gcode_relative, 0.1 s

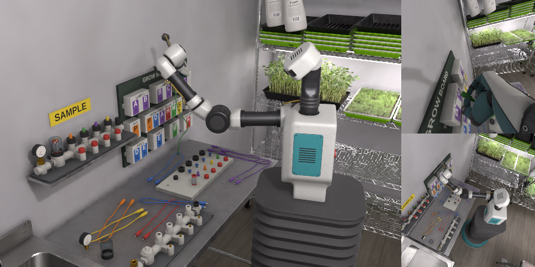R 614 -333 453, 64 -33 -69, -53 -85 -8, 1, tips 18 35 106, 19 56 108, 6 45 62, -10 43 56, -22 42 50. Base. Camera 7 1397 975, 24 -88 -40, -97 -26 0

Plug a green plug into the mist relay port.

G91 G1 X0.9 Y1.3 Z7.0 A-0.2 B-0.3 C0.2 S0.0
